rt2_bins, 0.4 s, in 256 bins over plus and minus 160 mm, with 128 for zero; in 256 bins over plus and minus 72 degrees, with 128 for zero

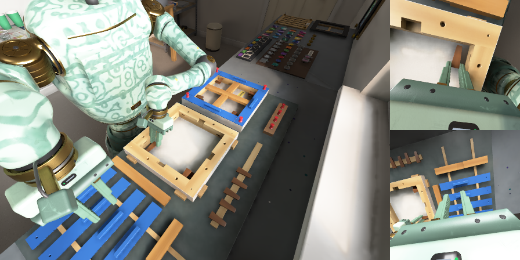R 528 -361 235, 21 -1 -98, 0 -100 1, 26. L 377 -105 34, 0 -27 -96, -100 2 0, 19. Base. Camera 720 -350 562, -36 54 -76, 82 57 1

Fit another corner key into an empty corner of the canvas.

0 128 128 128 128 128 128 194 128 121 128 129 128 128 255 128 128 128
